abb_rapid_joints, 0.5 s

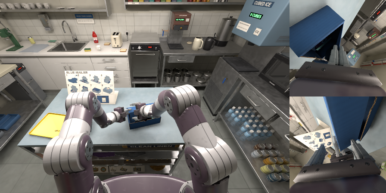R joints -21 28 26 99 -51 -30 -39, 528 78 1049, 50 60 -63, -68 -17 -71, 82. L joints 8 33 39 94 -54 -55 -48, 565 112 1010, 70 -57 -43, 60 13 79, 7. Torso joints 785. Base. Head 0 43. Camera 26 1 1666, 72 0 -69, 0 -100 0
T_ROB_R: MoveAbsJ [-20.5,27.6,26.4,98.5,-50.7,-29.9,-38.7], vmax, fine, tool0;
T_ROB_R: g_MoveTo 82.1;
T_ROB_L: MoveAbsJ [8.2,32.6,38.6,93.9,-54.0,-55.0,-48.4], vmax, fine, tool0;
T_ROB_L: g_MoveTo 6.7;
Set_torso [785.2];
Set_base [0.0,0.0,0.0];
Set_head [0.0,43.4];

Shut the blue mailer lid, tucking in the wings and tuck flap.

T_ROB_R: MoveAbsJ [-20.5,29.2,26.8,96.9,-49.8,-30.4,-39.7], vmax, fine, tool0;
T_ROB_R: g_MoveTo 81.9;
T_ROB_L: MoveAbsJ [8.1,32.8,39.6,93.6,-53.2,-56.3,-50.8], vmax, fine, tool0;
T_ROB_L: g_MoveTo 0.6;
